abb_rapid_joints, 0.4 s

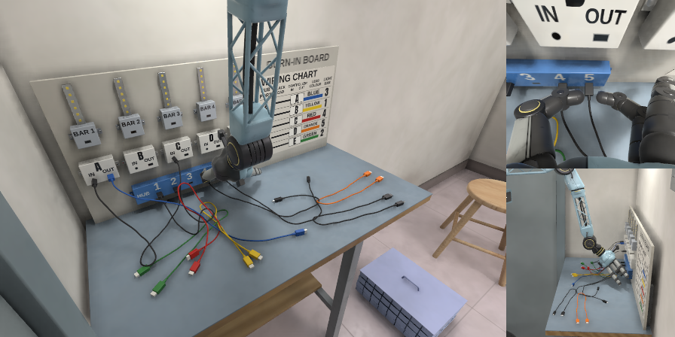R joints -29 79 -7 87 14 -34 93, 857 306 63, 74 15 -66, 21 -98 1, 19, tips 0 -23 158, 30 115 165, 0 19 160, -30 118 163. Torso joints 772. Camera 147 392 505, 83 -22 -51, -27 -96 -3
MoveAbsJ [-29.3,79.4,-6.7,87.2,14.4,-34.2,93.0], vmax, fine, tool0;
g_MoveTo 18.7;
Set_thumb [0.0,-22.6,158.1];
Set_index [30.3,115.5,164.9];
Set_middle [0.0,19.4,160.2];
Set_ring [-30.3,118.1,162.7];
Set_torso [771.6];

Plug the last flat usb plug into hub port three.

MoveAbsJ [-31.3,75.8,-8.0,94.9,21.3,-37.0,93.8], vmax, fine, tool0;
g_MoveTo 21.4;
Set_thumb [0.0,-22.9,158.1];
Set_index [30.3,121.7,159.9];
Set_middle [0.0,21.2,159.8];
Set_ring [-30.3,125.7,156.7];
